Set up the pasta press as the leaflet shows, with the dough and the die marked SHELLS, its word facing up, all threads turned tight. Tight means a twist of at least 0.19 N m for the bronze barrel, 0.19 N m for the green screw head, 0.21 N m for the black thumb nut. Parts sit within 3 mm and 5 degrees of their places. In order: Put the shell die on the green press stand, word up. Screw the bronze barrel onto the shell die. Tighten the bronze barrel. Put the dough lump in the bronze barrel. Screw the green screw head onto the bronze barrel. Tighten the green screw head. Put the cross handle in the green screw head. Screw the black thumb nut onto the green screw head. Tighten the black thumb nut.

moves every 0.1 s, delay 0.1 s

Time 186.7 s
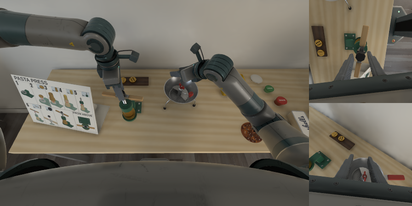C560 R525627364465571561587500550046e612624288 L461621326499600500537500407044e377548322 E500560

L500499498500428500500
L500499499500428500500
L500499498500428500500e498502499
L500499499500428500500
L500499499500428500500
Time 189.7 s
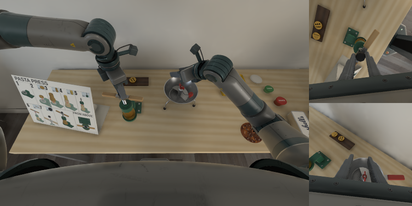C560 R525627364465571561587500550046e612624288 L461622326499600500536500407031e377548323 E500560

L500500498500571500500
L500500499500570500500e499500500
L500500499500570500500
L500500499500571500500e499497500
L500500499501571499500
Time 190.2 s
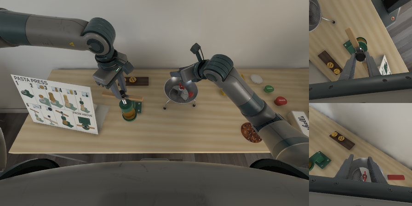C560 R525627364465571561587500550046e612624289 L461621326499600500439499421031e377547323 E500560

L500500499500571499500
L500500499500571499500e499499499
L500500499500571499500
L500500499501571499500
L500500499500571499500
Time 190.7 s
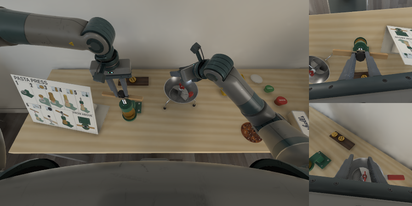C560 R525626364465571561587500550046e612624289 L461621326500600500400500502031e377546323 E500560

L500500499500570499500e499499499
L500500499500570499500
L500500499500562499500
L500500499500548500500
L500499499500530500500
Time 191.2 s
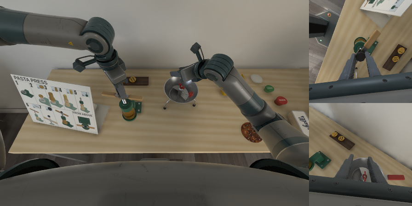C560 R525626364465571561587500550046e611624289 L461621326500600500455500589031e377546322 E500560

L500499499500515500500
hold
hold
hold
L500499499500500500513
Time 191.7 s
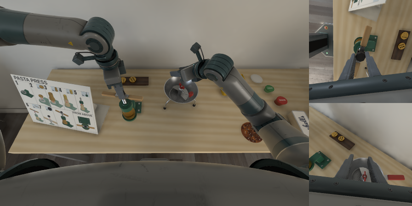C560 R525626364465571561587500550046e611624289 L461621326500600500473500596031e377546322 E500560

hold
hold
hold
hold
L500500498500486500500
L500500498500463500500e500500500
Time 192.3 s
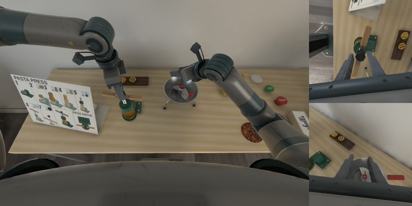C560 R525626364465571561587500550046e612624289 L461621326500600500470500595044e377546322 E500560

L500500498500443500500
L500499499500433500500
L500499499500430500500e499500500
L500499499500428500500
L500499499500428500500
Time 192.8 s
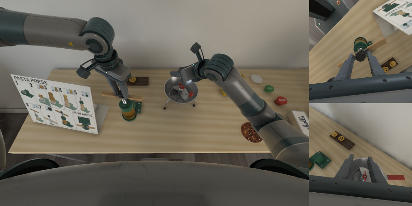C560 R525627364465571561587500550046e612624288 L461621326500600500406500534044e377547322 E500560

L501500499500428500500e501502501
L500499499500428500500
L500499499500428500500
L500499499500428500500e499501500
L500500498500428500500
